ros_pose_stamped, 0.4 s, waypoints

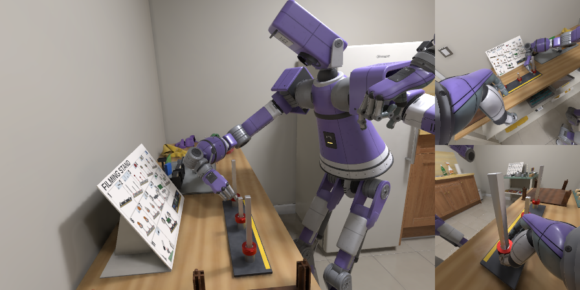R 437 -114 851, -58 9 -81, 16 99 0, 19, tips 15 24 124, 15 72 125, 7 44 71, -10 40 63. L 259 294 1163, -13 -22 -97, -86 50 0, 29, tips 15 -16 124, 15 -78 125, 7 -43 74, -10 -40 66. Base. Camera 858 626 1283, -43 -87 -25, -89 46 -6
right_pose: {position: {x: 0.4372, y: -0.1136, z: 0.8513}, orientation: {x: -0.074, y: -0.948, z: -0.025, w: 0.309}}
right_gripper: {position: 0.0188}
right_thumb: {thumb_x: 0.0149, thumb_y: 0.0240, thumb_z: 0.1237}
right_index: {index_x: 0.0152, index_y: 0.0719, index_z: 0.1250}
right_middle: {middle_x: 0.0066, middle_y: 0.0437, middle_z: 0.0714}
right_ring: {ring_x: -0.0103, ring_y: 0.0404, ring_z: 0.0628}
left_pose: {position: {x: 0.2590, y: 0.2939, z: 1.1631}, orientation: {x: 0.494, y: -0.860, z: 0.063, w: 0.110}}
left_gripper: {position: 0.0295}
left_thumb: {thumb_x: 0.0148, thumb_y: -0.0160, thumb_z: 0.1240}
left_index: {index_x: 0.0148, index_y: -0.0776, index_z: 0.1252}
left_middle: {middle_x: 0.0066, middle_y: -0.0434, middle_z: 0.0741}
left_ring: {ring_x: -0.0098, ring_y: -0.0402, ring_z: 0.0662}
base: {forward: 0.0000, left: 0.0000, turn_left: 0.000}

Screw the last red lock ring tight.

right_pose: {position: {x: 0.4374, y: -0.1146, z: 0.8511}, orientation: {x: -0.168, y: -0.935, z: -0.052, w: 0.307}}
right_gripper: {position: 0.0039}
right_thumb: {thumb_x: 0.0179, thumb_y: 0.0500, thumb_z: 0.1157}
right_index: {index_x: 0.0192, index_y: 0.0439, index_z: 0.1160}
right_middle: {middle_x: 0.0066, middle_y: 0.0437, middle_z: 0.0663}
right_ring: {ring_x: -0.0103, ring_y: 0.0415, ring_z: 0.0579}
left_pose: {position: {x: 0.2588, y: 0.2938, z: 1.1632}, orientation: {x: 0.494, y: -0.860, z: 0.063, w: 0.110}}
left_thumb: {thumb_x: 0.0142, thumb_y: -0.0155, thumb_z: 0.1240}
left_index: {index_x: 0.0148, index_y: -0.0777, index_z: 0.1252}
left_middle: {middle_x: 0.0066, middle_y: -0.0432, middle_z: 0.0738}
left_ring: {ring_x: -0.0099, ring_y: -0.0401, ring_z: 0.0654}
